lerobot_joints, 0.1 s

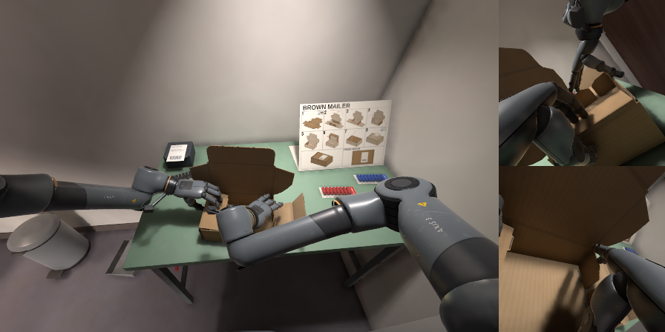R joints 63 33 -95 116 32 -105 140, 456 -25 66, 5 -4 -100, 79 -61 7, 96, tips 5 -25 115, 34 145 94, 6 142 111, -22 144 97. L joints 72 63 -117 85 14 50 44, 514 135 75, -1 -44 -90, 1 90 -44, 45, tips 16 -16 123, 26 -75 125, 6 -79 125, -15 -73 121. Torso joints 716. Base. Head -1 45. Camera 130 1 654, 71 -1 -70, -1 -100 0
{"right_j1.pos": 63.1, "right_j2.pos": 33.1, "right_j3.pos": -95.3, "right_j4.pos": 116.0, "right_j5.pos": 31.7, "right_j6.pos": -105.1, "right_j7.pos": 139.9, "right_grip.pos": 100, "right_thumb_x.pos": 4.9, "right_thumb_y.pos": -24.6, "right_thumb_z.pos": 114.6, "right_index_x.pos": 33.6, "right_index_y.pos": 144.9, "right_index_z.pos": 94.2, "right_middle_x.pos": 5.6, "right_middle_y.pos": 141.7, "right_middle_z.pos": 111.5, "right_ring_x.pos": -21.9, "right_ring_y.pos": 144.2, "right_ring_z.pos": 97.2, "left_j1.pos": 71.7, "left_j2.pos": 63.2, "left_j3.pos": -117.2, "left_j4.pos": 85.1, "left_j5.pos": 14.0, "left_j6.pos": 49.5, "left_j7.pos": 43.7, "left_grip.pos": 47, "left_thumb_x.pos": 16.4, "left_thumb_y.pos": -15.7, "left_thumb_z.pos": 123.5, "left_index_x.pos": 26.1, "left_index_y.pos": -75.5, "left_index_z.pos": 125.3, "left_middle_x.pos": 5.6, "left_middle_y.pos": -78.6, "left_middle_z.pos": 124.7, "left_ring_x.pos": -14.9, "left_ring_y.pos": -73.4, "left_ring_z.pos": 121.0, "t1.pos": 716.2, "forward.pos": 0.0, "left.pos": 0.0, "turn_left.pos": 0.0, "pan.pos": -0.6, "tilt.pos": 44.7}

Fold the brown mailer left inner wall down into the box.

{"right_j1.pos": 62.8, "right_j2.pos": 33.4, "right_j3.pos": -95.0, "right_j4.pos": 115.8, "right_j5.pos": 32.2, "right_j6.pos": -104.0, "right_j7.pos": 139.4, "right_grip.pos": 100, "right_thumb_x.pos": 5.4, "right_thumb_y.pos": -22.8, "right_thumb_z.pos": 115.5, "right_index_x.pos": 33.3, "right_index_y.pos": 145.9, "right_index_z.pos": 92.7, "right_middle_x.pos": 5.6, "right_middle_y.pos": 136.2, "right_middle_z.pos": 115.7, "right_ring_x.pos": -22.1, "right_ring_y.pos": 143.8, "right_ring_z.pos": 97.3, "left_j1.pos": 80.3, "left_j2.pos": 61.9, "left_j3.pos": -124.0, "left_j4.pos": 88.4, "left_j5.pos": 8.1, "left_j6.pos": 40.2, "left_j7.pos": 51.6, "left_grip.pos": 40, "left_thumb_x.pos": 17.4, "left_thumb_y.pos": -23.7, "left_thumb_z.pos": 122.5, "left_index_x.pos": 26.1, "left_index_y.pos": -74.5, "left_index_z.pos": 124.3, "left_middle_x.pos": 5.6, "left_middle_y.pos": -76.7, "left_middle_z.pos": 123.7, "left_ring_x.pos": -15.3, "left_ring_y.pos": -72.4, "left_ring_z.pos": 121.0, "t1.pos": 715.0, "forward.pos": 0.0, "left.pos": 0.0, "turn_left.pos": 0.0, "pan.pos": -0.7, "tilt.pos": 44.7}
